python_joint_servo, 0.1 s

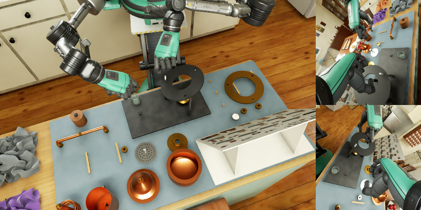R joints 79 38 -49 77 99 -97 -53, 529 -168 255, 2 -3 -100, 0 100 -3, 17, tips 17 25 107, 17 69 108, 6 44 75, -10 41 66, -21 39 59. L joints 90 32 -70 119 64 -89 47, 428 -4 255, 7 11 -99, -84 54 0, 29, tips 15 -17 109, 16 -77 110, 6 -43 74, -10 -40 66, -22 -39 59. Torso joints 312. Base. Camera 1000 -46 929, -52 -1 -85, 10 99 -7
right.servo_j([1.377, 0.667, -0.849, 1.336, 1.732, -1.688, -0.917])
right.gripper.move(0.017)
right.move_thumb(0.017, 0.025, 0.107)
right.move_index(0.017, 0.069, 0.108)
right.move_middle(0.006, 0.044, 0.075)
right.move_ring(-0.010, 0.041, 0.066)
right.move_little(-0.021, 0.039, 0.059)
left.servo_j([1.578, 0.566, -1.222, 2.074, 1.111, -1.552, 0.815])
left.gripper.move(0.029)
left.move_thumb(0.015, -0.017, 0.109)
left.move_index(0.016, -0.077, 0.110)
left.move_middle(0.006, -0.043, 0.074)
left.move_ring(-0.010, -0.040, 0.066)
left.move_little(-0.022, -0.039, 0.059)
torso.move(0.312)
base.move(0.000, 0.000, 0.000)

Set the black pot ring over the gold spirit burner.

right.move_thumb(0.017, 0.024, 0.107)
left.servo_j([1.561, 0.604, -1.196, 2.042, 1.195, -1.500, 0.624])
left.gripper.move(0.034)
left.move_thumb(0.015, -0.013, 0.111)
left.move_index(0.015, -0.081, 0.111)
left.move_little(-0.021, -0.039, 0.059)
